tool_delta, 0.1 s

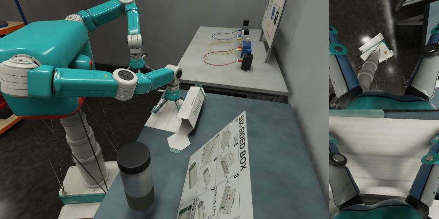R 28 639 840, -1 100 -6, 88 4 47, 126, tips 0 -104 100, 105 0 99, 0 105 99, -104 0 100. L -161 535 1014, -2 100 7, 97 0 26, 126, tips 0 105 99, 104 0 100, 0 -104 100, -104 0 100. Base. Camera 1430, -1 60 80, 100 2 0

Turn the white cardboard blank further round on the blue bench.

R515493502503500534500t500499499i503500497m500501498r498500498 L501510507499500502500t500500500i501500499m500499499r498500498 B500500500
